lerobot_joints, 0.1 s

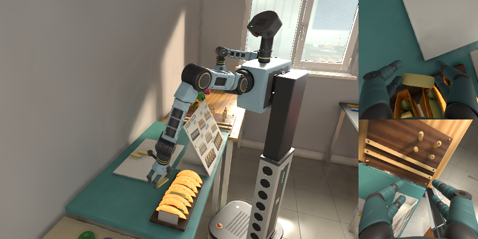R joints 91 52 -81 108 -86 99 8, 454 -198 1147, 0 0 -100, -67 -74 0, 53, tips 19 -35 131, 19 35 131, -19 35 131, -19 -35 131. L joints -6 113 -77 92 31 25 160, 196 616 906, 31 -6 -95, 6 -99 8, 62, tips 19 39 131, 19 -39 131, -19 -42 131, -19 42 131. Torso joints 823. Base. Camera -494 1212 1629, 62 -66 -42, -72 -69 1
{"right_j1.pos": 90.8, "right_j2.pos": 51.9, "right_j3.pos": -81.0, "right_j4.pos": 107.6, "right_j5.pos": -86.5, "right_j6.pos": 98.8, "right_j7.pos": 8.1, "right_grip.pos": 48, "right_thumb_x.pos": 18.6, "right_thumb_y.pos": -35.0, "right_thumb_z.pos": 131.0, "right_index_x.pos": 18.6, "right_index_y.pos": 34.7, "right_index_z.pos": 131.1, "right_middle_x.pos": -18.6, "right_middle_y.pos": 34.6, "right_middle_z.pos": 131.0, "right_ring_x.pos": -18.6, "right_ring_y.pos": -35.1, "right_ring_z.pos": 131.2, "left_j1.pos": -6.4, "left_j2.pos": 112.6, "left_j3.pos": -76.8, "left_j4.pos": 92.4, "left_j5.pos": 31.1, "left_j6.pos": 25.3, "left_j7.pos": 160.4, "left_grip.pos": 55, "left_thumb_x.pos": 18.6, "left_thumb_y.pos": 39.2, "left_thumb_z.pos": 131.3, "left_index_x.pos": 18.6, "left_index_y.pos": -38.8, "left_index_z.pos": 131.4, "left_middle_x.pos": -18.6, "left_middle_y.pos": -42.2, "left_middle_z.pos": 131.1, "left_ring_x.pos": -18.6, "left_ring_y.pos": 41.9, "left_ring_z.pos": 131.4, "t1.pos": 823.4, "forward.pos": 0.0, "left.pos": 0.0, "turn_left.pos": 0.0}

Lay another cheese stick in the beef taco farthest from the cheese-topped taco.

{"right_j1.pos": 90.9, "right_j2.pos": 51.8, "right_j3.pos": -80.9, "right_j4.pos": 107.6, "right_j5.pos": -86.4, "right_j6.pos": 98.9, "right_j7.pos": 8.2, "right_grip.pos": 48, "right_thumb_x.pos": 18.6, "right_thumb_y.pos": -35.3, "right_thumb_z.pos": 131.0, "right_index_x.pos": 18.6, "right_index_y.pos": 34.6, "right_index_z.pos": 131.1, "right_middle_x.pos": -18.6, "right_middle_y.pos": 34.5, "right_middle_z.pos": 131.1, "right_ring_x.pos": -18.6, "right_ring_y.pos": -35.4, "right_ring_z.pos": 131.2, "left_j1.pos": -2.5, "left_j2.pos": 123.1, "left_j3.pos": -81.6, "left_j4.pos": 101.2, "left_j5.pos": 33.3, "left_j6.pos": 29.8, "left_j7.pos": 150.7, "left_grip.pos": 55, "left_thumb_x.pos": 18.6, "left_thumb_y.pos": 39.6, "left_thumb_z.pos": 131.2, "left_index_x.pos": 18.6, "left_index_y.pos": -38.5, "left_index_z.pos": 131.3, "left_middle_x.pos": -18.6, "left_middle_y.pos": -39.4, "left_middle_z.pos": 131.1, "left_ring_x.pos": -18.6, "left_ring_y.pos": 39.8, "left_ring_z.pos": 131.5, "t1.pos": 822.9, "forward.pos": -0.1, "left.pos": 0.2, "turn_left.pos": 0.0}
